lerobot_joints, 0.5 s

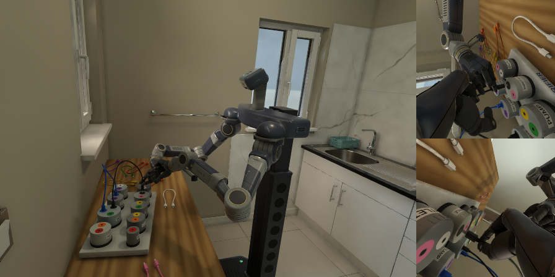R joints 42 45 -61 78 97 -62 -147, 589 -67 966, 78 50 -37, -58 81 -13, 0, tips 16 37 125, 17 51 125, 6 45 63, -10 43 56, -22 42 51. L joints 38 64 -82 104 52 -45 -47, 542 0 1013, 76 -7 -64, 9 100 0, 16, tips 17 -25 106, 17 -69 107, 6 -44 74, -10 -40 66, -22 -39 59. Torso joints 599. Base. Camera 604 1044 1504, -28 -92 -26, -96 28 6
{"right_j1.pos": 42.5, "right_j2.pos": 45.3, "right_j3.pos": -61.5, "right_j4.pos": 78.2, "right_j5.pos": 97.4, "right_j6.pos": -62.1, "right_j7.pos": -146.5, "right_grip.pos": 0, "right_thumb_x.pos": 15.6, "right_thumb_y.pos": 36.9, "right_thumb_z.pos": 124.5, "right_index_x.pos": 16.6, "right_index_y.pos": 50.8, "right_index_z.pos": 125.4, "right_middle_x.pos": 6.3, "right_middle_y.pos": 45.0, "right_middle_z.pos": 62.9, "right_ring_x.pos": -9.8, "right_ring_y.pos": 42.7, "right_ring_z.pos": 55.9, "right_little_x.pos": -22.0, "right_little_y.pos": 42.0, "right_little_z.pos": 51.1, "left_j1.pos": 38.1, "left_j2.pos": 63.7, "left_j3.pos": -82.5, "left_j4.pos": 103.9, "left_j5.pos": 51.8, "left_j6.pos": -44.8, "left_j7.pos": -47.4, "left_grip.pos": 17, "left_thumb_x.pos": 17.3, "left_thumb_y.pos": -25.2, "left_thumb_z.pos": 106.5, "left_index_x.pos": 17.2, "left_index_y.pos": -68.6, "left_index_z.pos": 107.4, "left_middle_x.pos": 6.1, "left_middle_y.pos": -43.6, "left_middle_z.pos": 74.4, "left_ring_x.pos": -9.9, "left_ring_y.pos": -40.0, "left_ring_z.pos": 66.1, "left_little_x.pos": -21.6, "left_little_y.pos": -39.0, "left_little_z.pos": 59.4, "t1.pos": 598.9, "forward.pos": 0.0, "left.pos": 0.0, "turn_left.pos": 0.0}

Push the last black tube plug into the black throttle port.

{"right_j1.pos": 42.9, "right_j2.pos": 43.3, "right_j3.pos": -60.9, "right_j4.pos": 77.6, "right_j5.pos": 98.2, "right_j6.pos": -61.7, "right_j7.pos": -150.2, "right_grip.pos": 0, "right_thumb_x.pos": 15.8, "right_thumb_y.pos": 49.2, "right_thumb_z.pos": 120.3, "right_index_x.pos": 18.3, "right_index_y.pos": 39.2, "right_index_z.pos": 121.0, "right_middle_x.pos": 6.3, "right_middle_y.pos": 45.0, "right_middle_z.pos": 62.7, "right_ring_x.pos": -9.9, "right_ring_y.pos": 43.0, "right_ring_z.pos": 55.7, "right_little_x.pos": -21.6, "right_little_y.pos": 42.0, "right_little_z.pos": 51.1, "left_j1.pos": 38.1, "left_j2.pos": 63.7, "left_j3.pos": -82.5, "left_j4.pos": 103.9, "left_j5.pos": 51.7, "left_j6.pos": -44.8, "left_j7.pos": -47.4, "left_grip.pos": 17, "left_thumb_x.pos": 17.6, "left_thumb_y.pos": -24.6, "left_thumb_z.pos": 106.4, "left_index_x.pos": 17.3, "left_index_y.pos": -69.0, "left_index_z.pos": 107.2, "left_middle_x.pos": 5.8, "left_middle_y.pos": -43.2, "left_middle_z.pos": 74.1, "left_ring_x.pos": -10.0, "left_ring_y.pos": -40.2, "left_ring_z.pos": 65.6, "left_little_x.pos": -20.9, "left_little_y.pos": -38.8, "left_little_z.pos": 59.0, "t1.pos": 598.9, "forward.pos": 0.0, "left.pos": -0.1, "turn_left.pos": 0.0}
